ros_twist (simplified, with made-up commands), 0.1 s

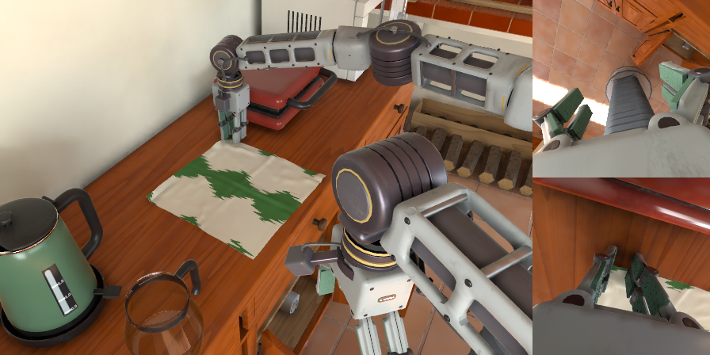R 504 -827 20, -1 0 -100, -67 74 0, 27. L 505 -56 244, 0 0 -100, 0 -100 0, 112. Camera 684 208 732, -20 -74 -64, -97 25 0

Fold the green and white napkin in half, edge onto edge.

right_twist: {linear: {x: -0.006, y: 0.006, z: -0.013}, angular: {x: 0.00, y: 0.00, z: 0.00}}
right_gripper: {position: 0.017}
left_twist: {linear: {x: 0.000, y: 0.000, z: 0.000}, angular: {x: 0.00, y: 0.00, z: 0.00}}
left_gripper: {position: 0.112}
